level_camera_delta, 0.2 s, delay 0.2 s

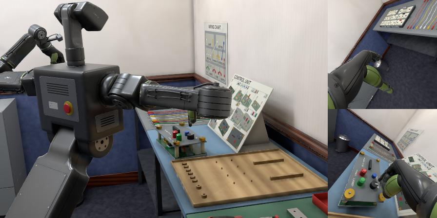R 90 446 1471, -11 94 33, -3 -33 94, 0, tips 21 44 80, 18 46 124, 6 44 75, -10 40 67, -23 38 59. L -535 257 1850, 0 100 0, -31 0 -95, 96, tips 15 12 123, 21 -106 124, 4 -106 125, -13 -107 122, -28 -104 102. Base. Camera 579, -1 25 97, 100 5 0

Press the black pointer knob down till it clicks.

R503492488500500500500t500500500i500501500m500500500r500500500l500500501 L500500500 B500500500
